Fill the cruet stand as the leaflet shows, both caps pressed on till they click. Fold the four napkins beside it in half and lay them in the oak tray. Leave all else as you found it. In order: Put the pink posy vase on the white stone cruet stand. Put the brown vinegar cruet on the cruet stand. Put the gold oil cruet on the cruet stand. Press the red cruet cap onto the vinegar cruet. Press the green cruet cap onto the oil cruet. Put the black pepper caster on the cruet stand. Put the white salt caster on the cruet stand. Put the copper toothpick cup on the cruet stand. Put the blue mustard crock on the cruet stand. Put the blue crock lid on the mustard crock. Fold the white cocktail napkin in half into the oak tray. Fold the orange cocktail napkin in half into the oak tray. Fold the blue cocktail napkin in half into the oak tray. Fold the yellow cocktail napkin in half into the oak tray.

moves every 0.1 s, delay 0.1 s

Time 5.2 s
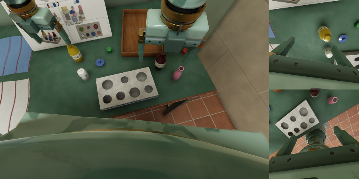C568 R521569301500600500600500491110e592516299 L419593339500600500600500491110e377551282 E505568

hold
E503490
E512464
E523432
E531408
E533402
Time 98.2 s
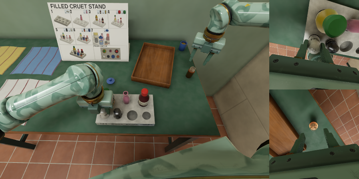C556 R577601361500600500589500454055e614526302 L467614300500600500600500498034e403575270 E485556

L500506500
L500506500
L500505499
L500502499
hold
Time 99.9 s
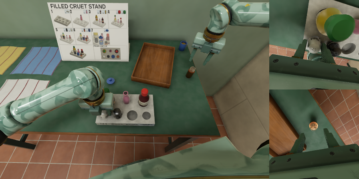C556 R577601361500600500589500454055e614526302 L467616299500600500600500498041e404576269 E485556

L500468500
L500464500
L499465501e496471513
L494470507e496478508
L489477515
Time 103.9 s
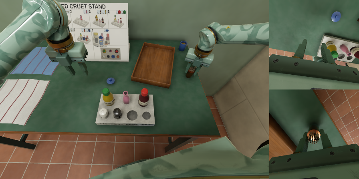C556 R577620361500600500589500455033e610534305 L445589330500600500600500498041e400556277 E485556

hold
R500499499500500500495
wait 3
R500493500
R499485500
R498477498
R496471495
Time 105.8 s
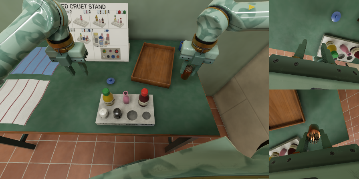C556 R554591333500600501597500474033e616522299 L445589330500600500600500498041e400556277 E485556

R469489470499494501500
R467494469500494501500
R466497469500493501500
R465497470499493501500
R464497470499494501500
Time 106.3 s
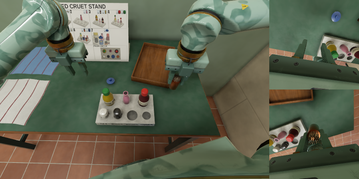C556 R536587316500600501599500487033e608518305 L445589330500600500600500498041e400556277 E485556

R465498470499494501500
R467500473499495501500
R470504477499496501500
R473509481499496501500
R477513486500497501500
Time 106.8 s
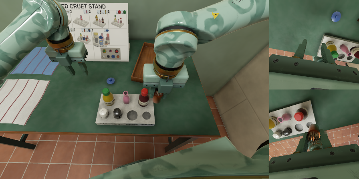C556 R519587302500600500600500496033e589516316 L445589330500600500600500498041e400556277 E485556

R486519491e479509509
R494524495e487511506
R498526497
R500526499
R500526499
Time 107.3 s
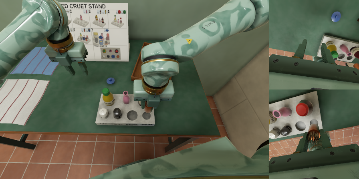C556 R514599299500600500600500498033e578521321 L445589330500600500600500498041e400556277 E485556

R500526499
R500521499
R500514499500499500500
R500507499
R500501500500500500500
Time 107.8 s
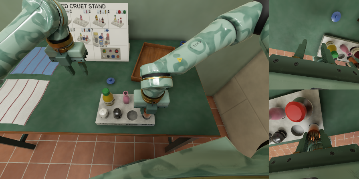C556 R514611299500600500600500498033e576529322 L445589330500600500600500498041e400556277 E485556

hold
hold
R500501499
R500502499
R500503498
R500504498
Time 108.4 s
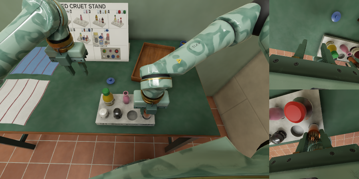C556 R514612299500600500600500498033e576530323 L445589330500600500600500498041e400556277 E485556

R501505499
R501504499
R500503499
R500502500
R500501500
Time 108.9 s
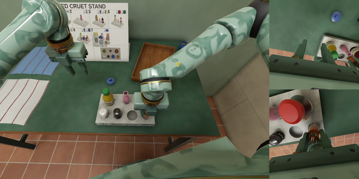C556 R514614298500600500600500498033e575532323 L445589330500600500600500498041e400556277 E485556

hold
hold
R500501499
R500503499
R500506500
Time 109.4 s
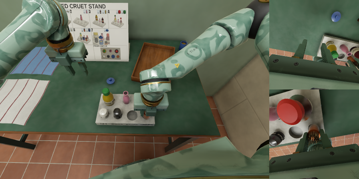C556 R514615298500600500600500498033e575532323 L445589330500600500600500498041e400556277 E485556

R500507500
R500506499
R500504499
R500502500
R500501500
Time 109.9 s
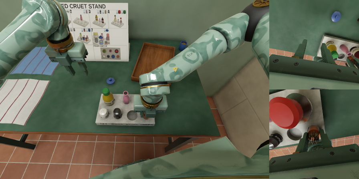C556 R514618298500600500600500498033e574534323 L445589330500600500600500498041e400556277 E485556

hold
L500500500
R500501500500500500513
hold
hold
hold
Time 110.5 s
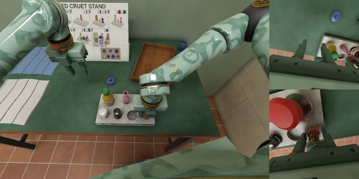C556 R514618298500600500600500498046e574534323 L445589330500600500600500498041e400556277 E485556

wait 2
R500491500
R500481500
R500472499
R501465500
R501461500
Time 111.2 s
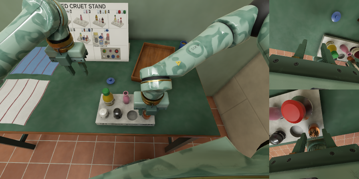C556 R514611298500600500600500498046e576529322 L445589330500600500600500498041e400556277 E485556

R502462501
R509469507500502500500
R518477514500505500503
R528484521500507499500
R534490526500508499500
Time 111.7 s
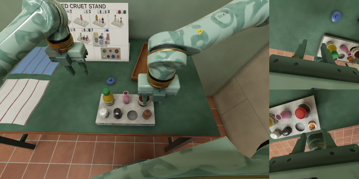C556 R518593302499600500600501495049e586518318 L445589330500600500600500498041e400556277 E485556

R537493527500508499500
R538494529500509499500
R539495528501509499500
R540497526501510499504
R541500523502510498500
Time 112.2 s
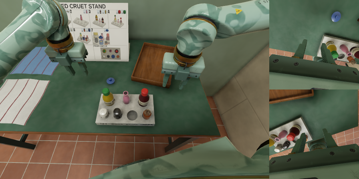C556 R540588318499600500597501477049e611519303 L445589330500600500600500498041e400556277 E485556

R543502523503510498503
R544504522502510498500
R544504521502510498500
R543504522503511498500
R543503522503511497503
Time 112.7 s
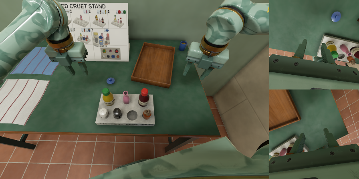C556 R563590330501600503591500459055e624525289 L445589330500600500600500498041e400556277 E485556

R544503522502510497500
R543504521502510498500
R543504521503510498500
R544504521503510498500
R545504520502510497500
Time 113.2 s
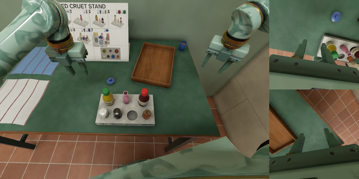C556 R586592342504600507582501442058e629531281 L445589330500600500600500498041e400556277 E485556

R544504519502510497503
R546506516502508497500
R547508512502507497500
R547508510502506497500
R547508510502506497500
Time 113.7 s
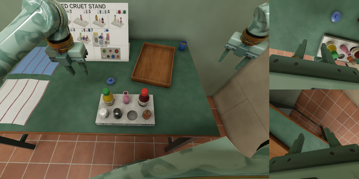C556 R611595350508599508571500430061e631533278 L445589330500600500600500498041e400556277 E485556

R546509510502506497500
R545508510502505497500
R546508510502505497500
R547508510502506497500
R546508510502506497500
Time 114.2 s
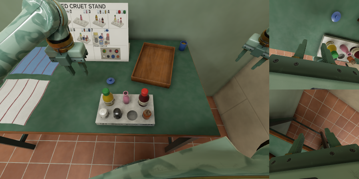C556 R634600355512599510564500423061e630534279 L445589330500600500600500498041e400556277 E485556

R545508510502505497500
R536507508502504498500
R525504506502503498500
R514501504501502498500
R505500501
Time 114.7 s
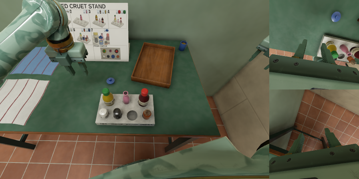C556 R655604360516598512557501418061e627534285 L445589330500600500600500498041e400556277 E485556

hold
hold
B500500501
B502499509
B504498523
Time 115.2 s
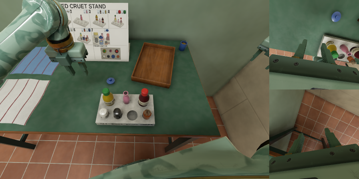C556 R656604360517598512556500417061e626534286 L445589330500600500600500498041e400556277 E485556

B507497538
B510496551
B512495562
B513494566
B513494568
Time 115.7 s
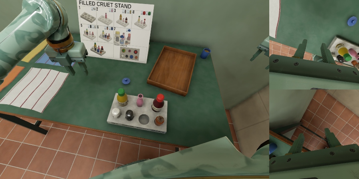C556 R656604360517598512556500417061e628534282 L445589330500600500600500498041e402556279 E485556

B512495566
B511496557
B509496547
B506497535
B503498518
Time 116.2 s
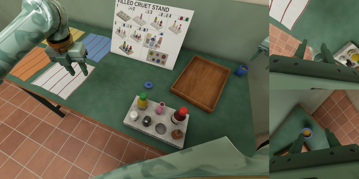C556 R656604360517598512556500417061e627534284 L445589329500600500600500498041e401556278 E485556

hold
hold
hold
hold
hold
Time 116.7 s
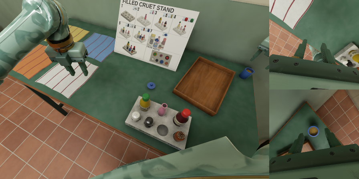C556 R656604360517598512556500417061e626534286 L445589330500600500600500498041e400556277 E485556

hold
hold
R498503499
R496508499
R494514498
R493517499
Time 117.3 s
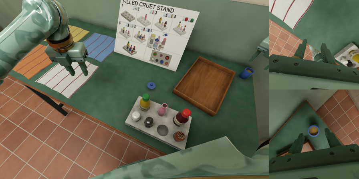C556 R655606360517598512556500417061e626535286 L445589330500600500600500498041e400556277 E485556

R496518499
R499519500
R502519501
R503518502
R502514501
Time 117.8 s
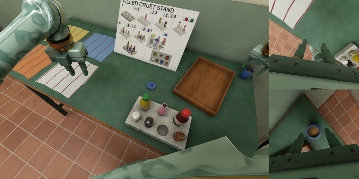C556 R654616360518598512556500417061e625537289 L445589330500600500600500498041e400556277 E485556

R501509500
R500504500
hold
hold
R500499500500500500494
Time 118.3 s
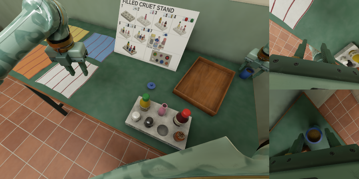C556 R655621361518598512556500417061e623539291 L445589330500600500600500498041e400556277 E485556

hold
R500499499500500500494
hold
R500499499500500500494
hold
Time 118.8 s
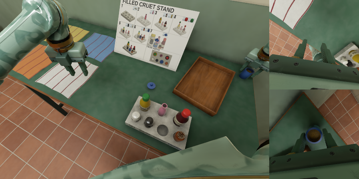C556 R655621361518598512556500417044e623539291 L445589330500600500600500498041e400556277 E485556

R500500500500500500494
hold
R500500500500500500494
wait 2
R500494500
R499487499
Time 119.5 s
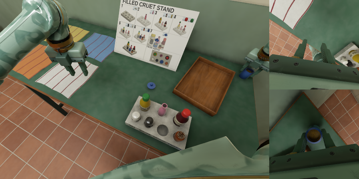C556 R655621361518598512556500417043e623539291 L445589330500600500600500498041e400556277 E485556

R498480498
R496474498
R495473498
R492475496500499500500
R483478491500497500500
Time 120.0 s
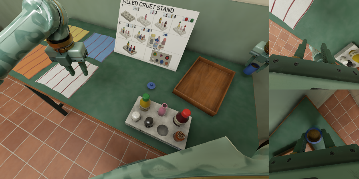C556 R653610360517598512556500417043e626536287 L445589330500600500600500498041e400556277 E485556

R473481487500495500500
R467484484500494500500
R464486482500493500500
R463487481500493501500
R463487482499493501500
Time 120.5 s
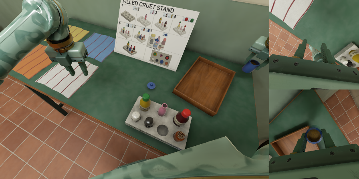C556 R638600353517598514564500423043e632536274 L445589330500600500600500498041e400556277 E485556

R463487482499493501500
R462487481499493501500
R462487481499493501500
R462486481500493500500
R463487482500493500500e500502497
